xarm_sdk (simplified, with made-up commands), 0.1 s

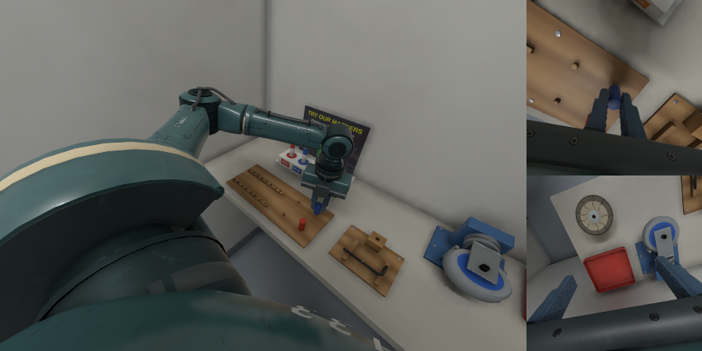R 508 -204 266, 0 0 -100, 0 100 0, 110. L 430 250 41, -1 -1 -100, 43 -90 0, 17. Base. Head 51 41. Camera 82 66 473, 47 59 -66, 78 -62 0
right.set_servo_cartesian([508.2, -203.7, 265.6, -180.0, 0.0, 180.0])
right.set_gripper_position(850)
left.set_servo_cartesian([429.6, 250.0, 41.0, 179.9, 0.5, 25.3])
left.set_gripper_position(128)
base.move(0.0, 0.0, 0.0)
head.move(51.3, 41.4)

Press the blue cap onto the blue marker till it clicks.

right.set_servo_cartesian([508.0, -203.9, 265.7, -180.0, 0.0, 180.0])
left.set_servo_cartesian([434.0, 258.6, 82.9, 180.0, 0.3, 27.7])
left.set_gripper_position(0)
base.move(-0.1, 0.1, 0.0)
